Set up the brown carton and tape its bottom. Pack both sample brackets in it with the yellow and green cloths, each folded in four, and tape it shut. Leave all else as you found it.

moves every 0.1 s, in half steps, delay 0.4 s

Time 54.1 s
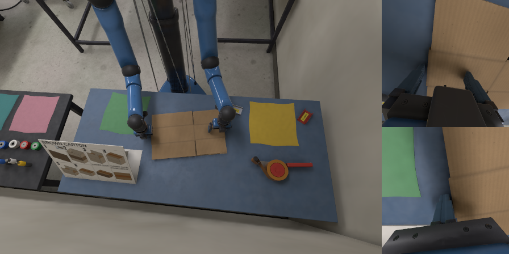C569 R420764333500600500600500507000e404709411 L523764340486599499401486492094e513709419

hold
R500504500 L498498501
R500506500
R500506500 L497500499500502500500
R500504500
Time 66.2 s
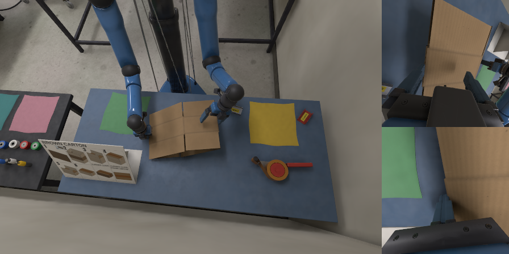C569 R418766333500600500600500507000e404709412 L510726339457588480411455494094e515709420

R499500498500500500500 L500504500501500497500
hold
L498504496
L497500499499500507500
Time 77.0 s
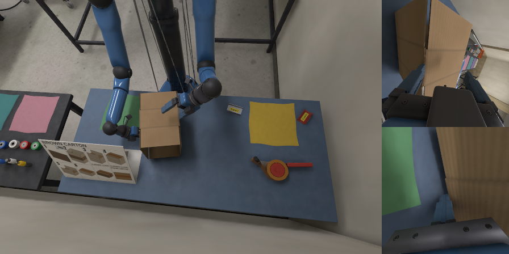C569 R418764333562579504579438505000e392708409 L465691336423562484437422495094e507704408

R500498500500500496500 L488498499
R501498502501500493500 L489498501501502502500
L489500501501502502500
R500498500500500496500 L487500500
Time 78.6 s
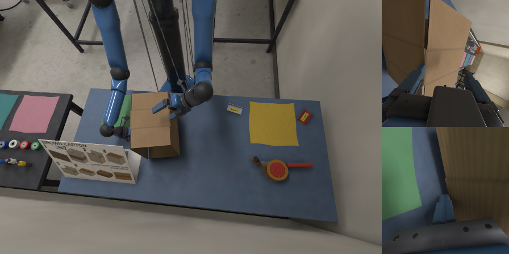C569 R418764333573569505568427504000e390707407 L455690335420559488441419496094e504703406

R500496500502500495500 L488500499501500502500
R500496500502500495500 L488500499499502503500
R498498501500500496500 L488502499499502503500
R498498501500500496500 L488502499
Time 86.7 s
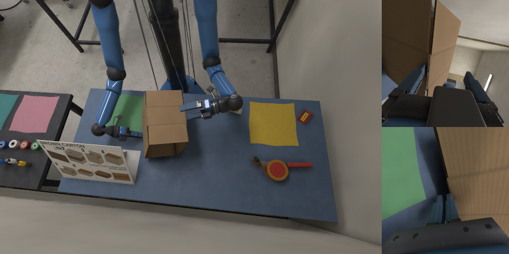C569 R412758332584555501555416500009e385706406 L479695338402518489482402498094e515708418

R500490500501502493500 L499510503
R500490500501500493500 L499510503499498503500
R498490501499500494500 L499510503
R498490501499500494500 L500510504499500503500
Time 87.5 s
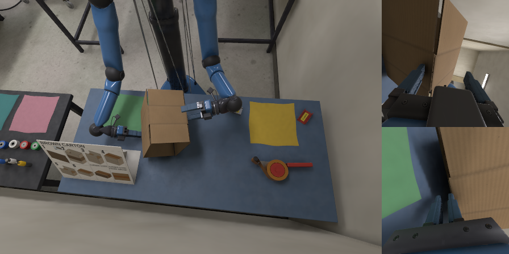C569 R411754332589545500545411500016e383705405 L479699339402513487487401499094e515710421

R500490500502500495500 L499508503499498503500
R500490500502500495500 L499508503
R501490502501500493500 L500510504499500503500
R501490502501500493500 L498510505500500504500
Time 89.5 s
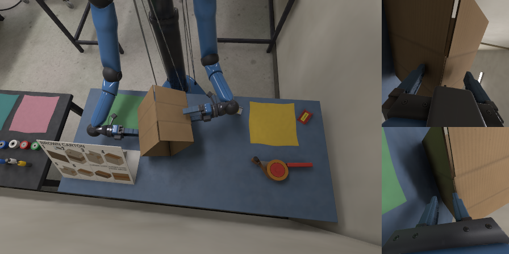C569 R411744332597525498525403499034e381704403 L478711341401504485496400499094e513712427

R502494499498500496500 L497510499
R502494499500500496500 L497510499
R502494499500500496500 L497510499
R501494497 L496510502501500502500
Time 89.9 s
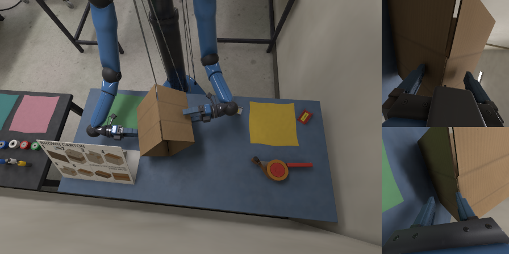C569 R410743331598522499522402499048e380703403 L478713342401503485497400500094e513712427

R499494498501500497516 L496508502
R500494500500500496500 L497510499
R502494499 L497510499
R502494499501500497500 L497510499
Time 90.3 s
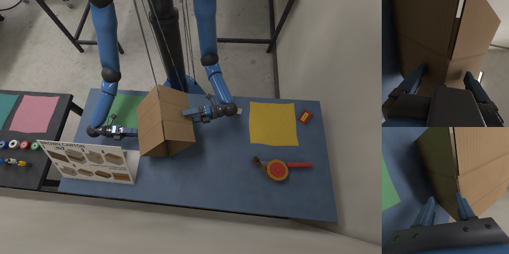C569 R411742331598519498519402500048e380703402 L477716341401503485497400500094e513712427

R502494499501500497500 L496512500500500500500
R501494497500500496500 L496512500
R503494496 L494514501
R504496498501500497500 L493514499
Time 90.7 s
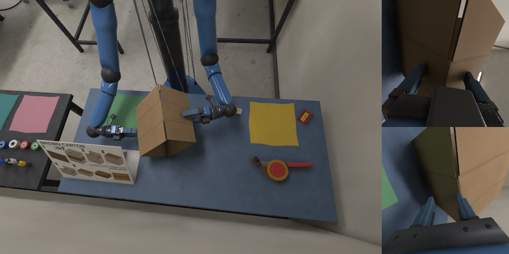C569 R411741331599516498516401500057e380702401 L477718341401502485498400500094e513712427

R504498500501500497500 L493516499
R504498498501500497515 L491518500501500497500
R505496497 L488518499
R505498497499500498500 L488520499
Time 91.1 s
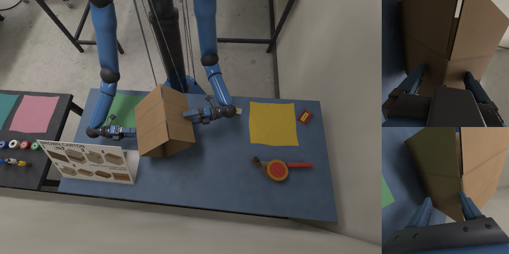C569 R410739330599513498513401500063e379702400 L477720341401501485499400500094e513712427

R500504500500500500500 L499498498500500500500
hold
hold
hold
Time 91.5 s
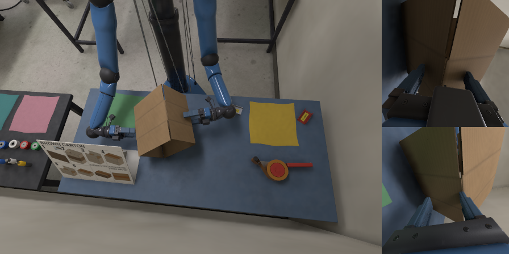C569 R410738330599511499511401500064e379701399 L477722341401499484501400501094e513712427

hold
L501498502
R500500500
L500500500
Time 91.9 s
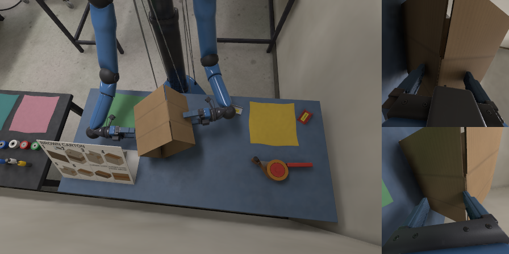C569 R410739330599511499511401499078e379701399 L477721341401498484501400501094e513712427

hold
hold
R500500500 L501500502
R497500499499500503500 L503502501
R493502499500500504500 L503506501
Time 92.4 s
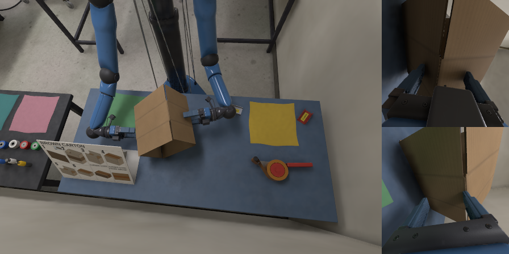C569 R410739330599511499511401499078e379701399 L477721341401499484501400501094e513712427

R491504500500500504500 L505506502
R491504500500500504500 L505508502
R492504497498500505500 L505508502
R492504497498500505500 L505508502
R490504498500500504500 L505508502
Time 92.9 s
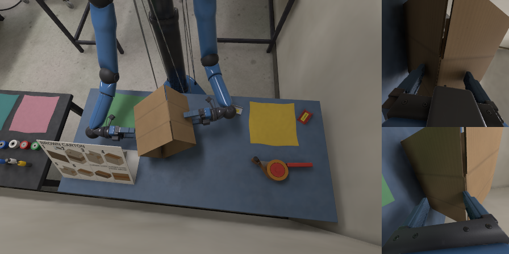C569 R409739330599513499513401500079e379701399 L478722341401499484501400501094e513712427

R491504500500500504500 L505508502
R491504500498500505500 L505508502
R491504500498500505500 L505508502
R493506499498500505500 L505508502
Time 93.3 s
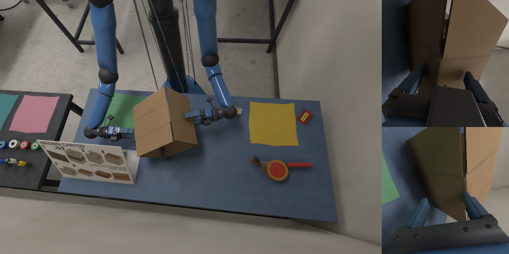C569 R407740329599516498516401500079e378700399 L479724341401499484501400501094e514711426

R493506499500500504500 L507508501
R493504499500500504500 L507508501
R490504498498500505500 L505508502
R490504498498500505500 L505508502
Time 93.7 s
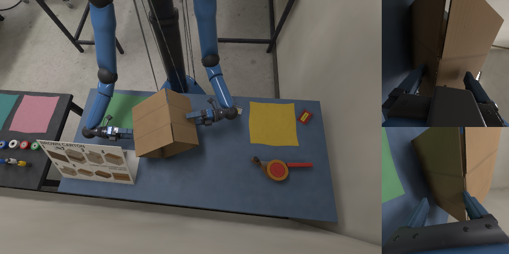C569 R405741329598519498520402501079e377700399 L480726342401499484501400501094e514711426

R491504500498500505500 L505508502
R493504499498500505500 L505508502
R492504497500500504500 L505508502
R492504497500500504500 L505510502
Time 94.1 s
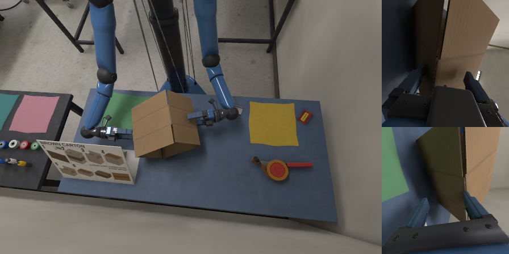C569 R404742329597523498523403501078e376700398 L482728342401499484501400501094e515711425

R493504499500500504500 L504508503
R496502500 L503504501
R498500501
hold
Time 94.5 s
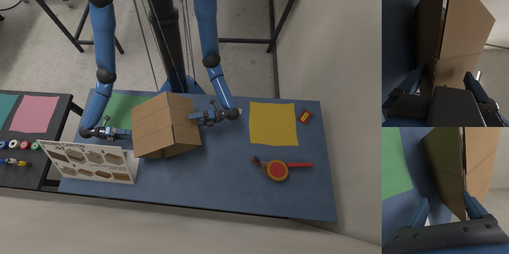C569 R401744328596527498527404502078e376699398 L483730342401499484501400501094e515711424

hold
R500500500
hold
hold
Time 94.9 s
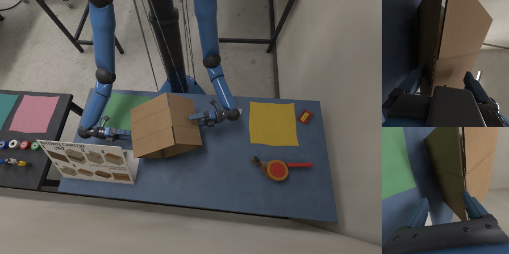C569 R400744328596529498529404502078e375699398 L484731342401499484501400501094e516710424

R501498502499500503500 L498496501
L496492500
L494490501
L494490501
R500498500501500502500 L493490499
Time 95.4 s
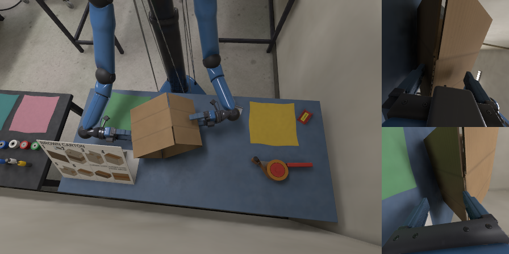C569 R400744328596529498529404502078e375699397 L484731342401499484501400501094e516710424

L493490499502502499500
R503500501 L493490499
L495488498
R503500501501502502500 L496488500
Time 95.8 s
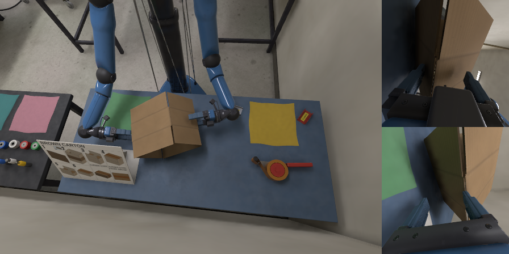C569 R400744328595530498530405502078e375699398 L483730342401499484501400501094e515711425

L494490501
R501498502501500502500 L494490501
L493490499
R501500502 L493490499
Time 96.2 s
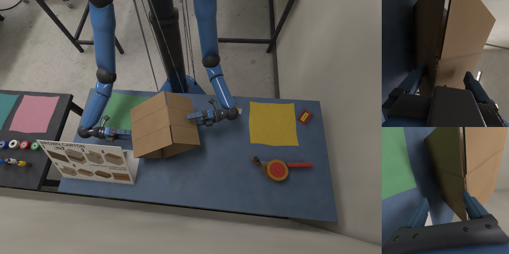C569 R400744328595531498531405502078e376699398 L482728342401500485500400500094e515711425

R503500501501500502500 L495490498
L495490498
L494488501
R501498502 L494490501500500500500
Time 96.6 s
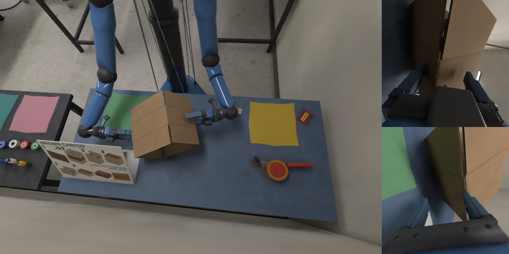C569 R401744328595532498532405501078e376700399 L480726342401500485500400500094e514711426

R501498502501500502500 L493490499
R503498501 L493490499
R503498501 L494490501
R503498501501502502500 L494490501
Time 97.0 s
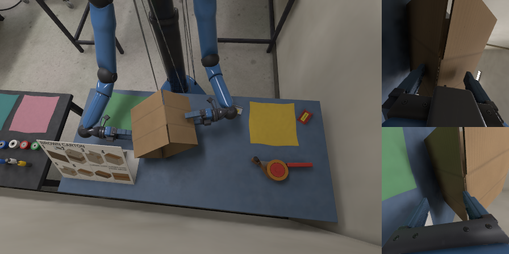C569 R401744328594533498533406500078e376700399 L479723341401500485500400500094e514711426

R504498503 L496488500
R505496502 L495488498500500500500
R507496501 L493490499
R507496501 L493490499
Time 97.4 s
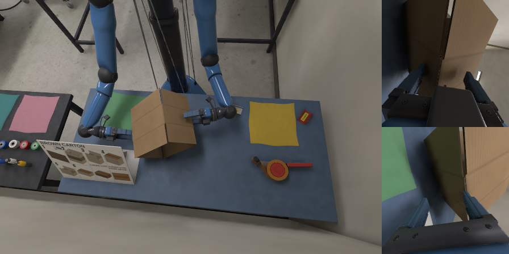C569 R401744329594534498534406500078e377701400 L478722341401500485500400500094e513712426

R508494503 L496490500
R508494503 L496488500
R508494503 L494488501
R510492502 L493490499
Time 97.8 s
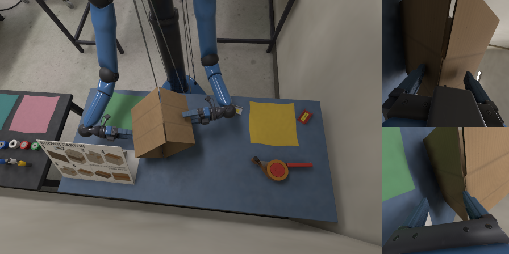C569 R402743329594534498534406499078e378702401 L476719341401501485499400500094e513712427

R511492504 L493490499
R510494502 L493488499
R510494502 L493490499
R510494502 L493490499
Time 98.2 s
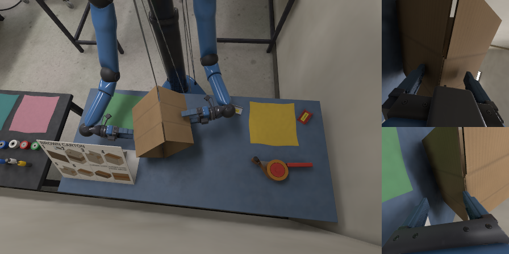C569 R404742329594534498534406499078e379703402 L475717341401501484499400500094e512712427

R508494503 L496490500
R508492503 L496490500
R510492502 L493490499
R511494504 L491490500
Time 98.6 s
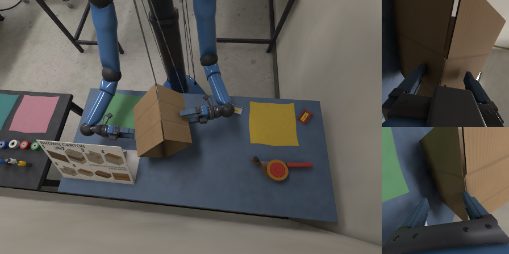C569 R406741329594534498534406499078e380704404 L474715341401501485499400500094e512712427

R511496504 L491490500
R510494502 L493490499
R510492502 L493490499
R510494502 L493492499
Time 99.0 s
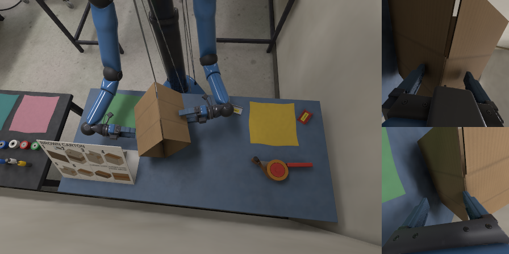C569 R408740330594534498534406499078e381705405 L473713340401501485499400500094e511712427

R510494502 L493492499
R510494502 L493490499
R510494502 L491490500
R511494504 L491492500
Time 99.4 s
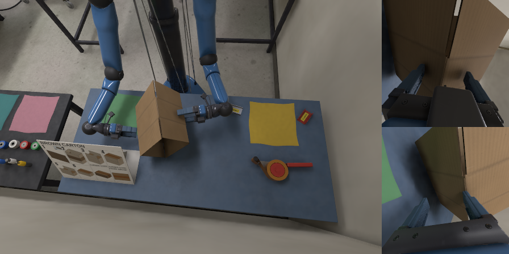C569 R410738330594534498534406499078e382705406 L471711340401501485499400500094e511712427

R511494504 L490492498
R510494502 L490492498
R510492502 L491492500
R510494502 L493492499
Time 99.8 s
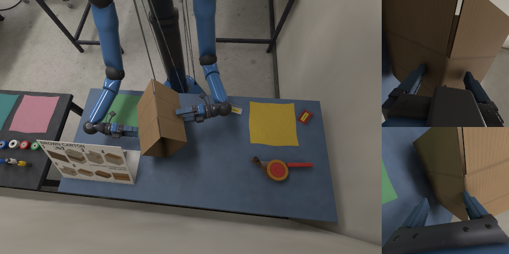C569 R412737330594534498534406499078e383706407 L469709340401501485499400500094e511712427

R510494502 L493492499
R511494504 L491490500
R511494504 L490492498
R511496504 L490494498
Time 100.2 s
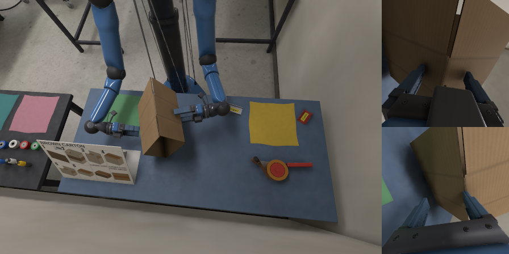C569 R414736331594534498534406499078e384707408 L467708340401501485499400500094e510712427

R511496504 L491494500
R510494502 L491492500
R510494502 L490492498
R512494501 L490494498
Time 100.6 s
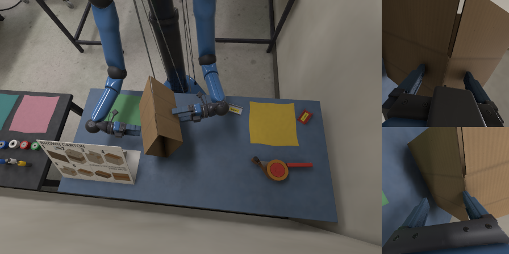C569 R416735331594534498534406499078e385707409 L466706339401500484500400500094e510712427

R512494501 L490494498
R510494502 L491494500
R510496502 L491494500
R510498502 L489498501
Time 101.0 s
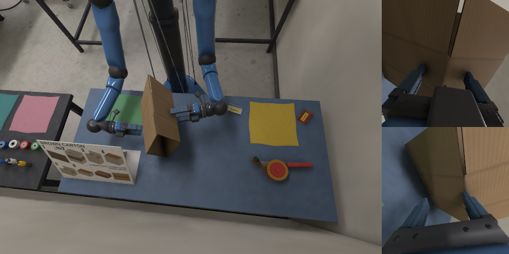C569 R419734332594535498535406499078e386708410 L464705339401500485500400500094e509712427

R510498502
R500500500 L500500500500500500500
hold
hold
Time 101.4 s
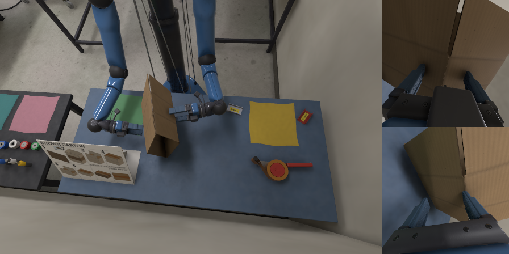C569 R420733332594534498534406499077e387708410 L463703339401501484499400500094e509712427

hold
hold
hold
hold
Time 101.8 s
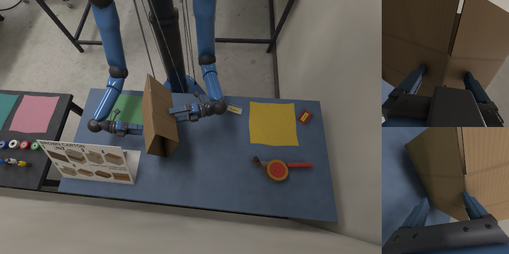C569 R420733332594534498534406499078e387708410 L463703339401502484498400500094e509712427

R503500501 L498500501
hold
R505498502 L496500500
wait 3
R504496503503500501500 L496498502503500501500
R504492504504500500500 L496494500504502503500
R506486508506500499500 L497488499505502502500
R508480512511502499500 L499482498510502502500
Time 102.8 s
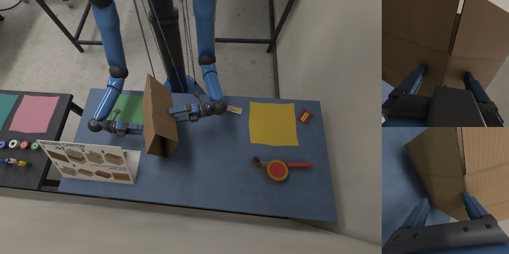C569 R420733332594534498534406499078e387708410 L463703338401501484499400500094e509712426

R509476513513502500500 L501478497513502503500
R508472516515502499500 L503476496515504504500
R508472516515502499500 L503474496515504504500
R508472516516504496500 L503476496515502504500
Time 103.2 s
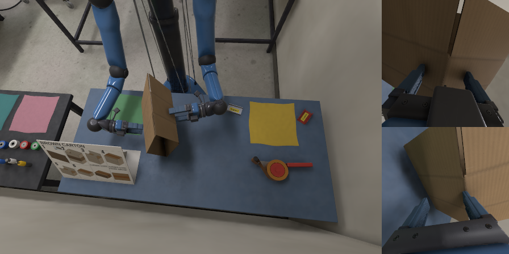C569 R420731333594534499534406495078e387708410 L463701338401501484499400496094e509712426

R509474518517504498500 L503478496517502503500
R509476518517502498500 L503482496517504503500
R509478518519502497500 L503484496518504504500
R509480518521502498500 L503488496520502504500
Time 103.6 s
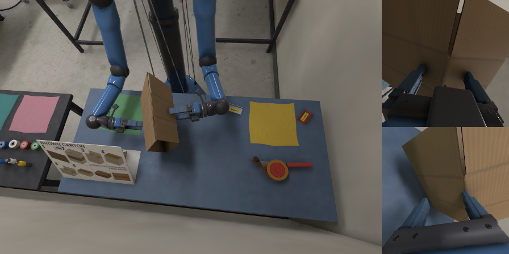C569 R421726336594533500533407484078e388709412 L465696337401501486501401485094e510711423

R511482517521504498500 L503490496520502504500
R512482519519504497500 L503492496520502504500
R512482519519504497500 L501494497519502502500
R511484517520502499500 L501496497519502502500
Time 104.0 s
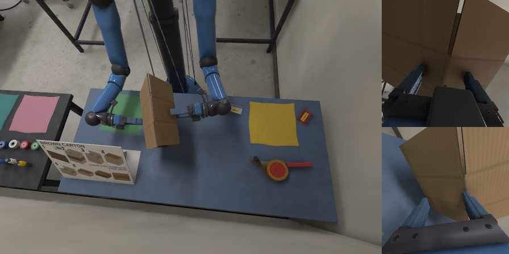C569 R423721340595531502530409470078e388710415 L466692336401500488503404472094e511709420

R511486517521502498500 L503498496520502504500
R511488517521504498500 L503500496520502504500
R511488517520504499500 L501500497519504502500
R511488517520504499500 L501502497519504502500
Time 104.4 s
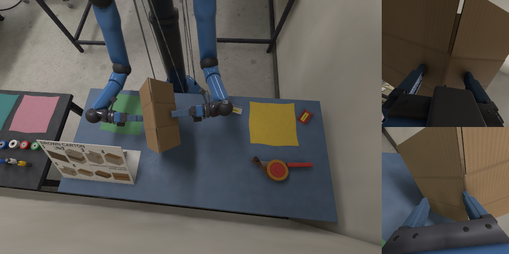C569 R424717343596528504527414456078e389711417 L468690335401500489504409458094e512708418

R513490516520504499500 L502504499520502504500
R513492516520504499500 L502508499520502504500
R513494516520504499500 L502508499519502502500
R512494514520504499500 L499510498519502502500
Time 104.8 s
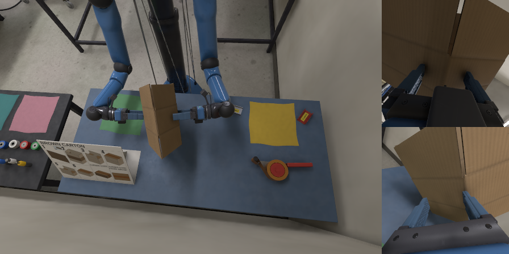C569 R426715347596526505524422442078e390712420 L469690334400500491505417445094e512707416

R512494514520504499500 L499512498520502504500
R512496514520504499500 L500512500521502503500
R512498514520504499500 L500514500521502501500
R513498512520504499500 L500516500519502502500
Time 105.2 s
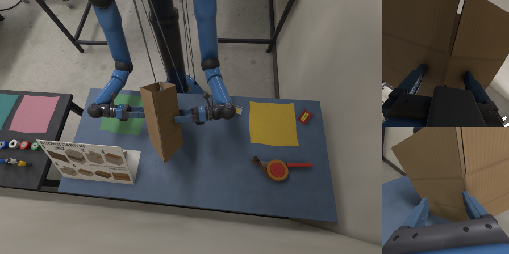C569 R428714350597524505521431430078e391713423 L471692333400500492506426433094e513707414

R513500512520504499500 L502518499519502502500
R513502512520504499500 L500520500519502502500
R513502512521504501500 L500522500519502502500
R513504512521504501500 L500524500521502501500
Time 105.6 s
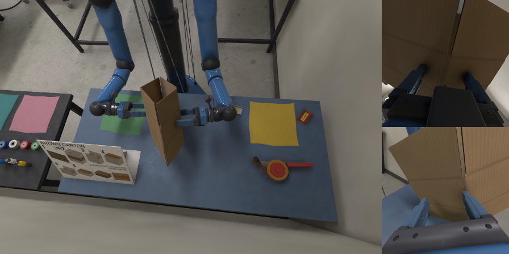C569 R429713353597522505518441421078e392714426 L472694332400499493506436424094e514706414

R512506510520504499500 L500524500521502501500
R512506510520504499500 L501526502519502502500
R513506509519506502500 L503526501519502502500
R513508509519506502500 L501528502519502502500
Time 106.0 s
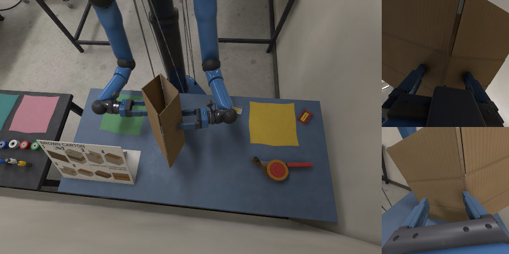C569 R431713355598520505513455412078e393714429 L473699331400499494506449414094e514706413

R512510510518504500500 L501530502519502502500
R513510507518504500500 L499530503519502502500
R512508505521504501500 L498528501519502502500
R512506505521504501500 L498526501519502502500
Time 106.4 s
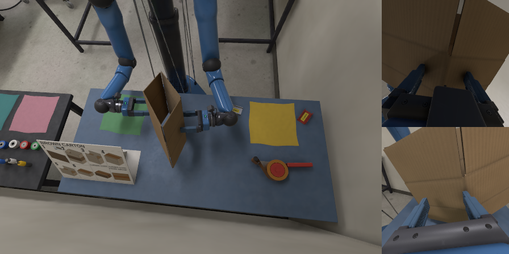C569 R433715357598519503509469405078e394715432 L474705331400499495505462408094e515705412

R512504505519504502500 L501522502521502501500
R513500507519504502500 L500518504521502501500
R512494505519504502500 L500514504519502502500
R513490504519504502500 L499512503519502502500
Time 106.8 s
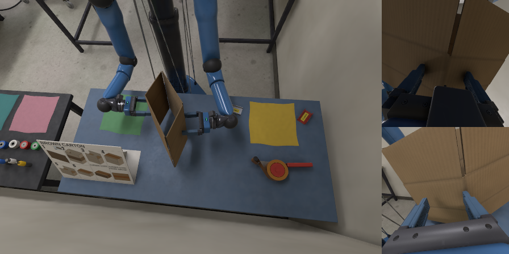C569 R435717359598518502505483402078e395715435 L476711331400498496505476403094e515705411

R513490503518504500500 L499510503518502500500
R511492504515502499500 L499508503515502499500
R508496503512500501500 L499504503512502501500
R507496501507500501500 L496502502
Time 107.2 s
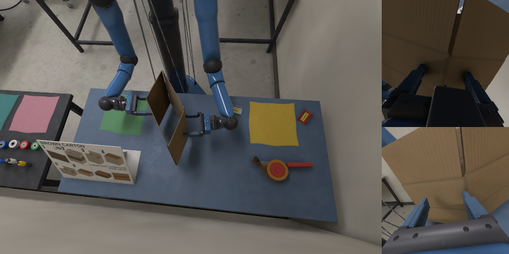C569 R436716360598519500501497400078e395716437 L477715331400498496504491401094e516704410

L495500503503500501500
L495500503
hold
hold
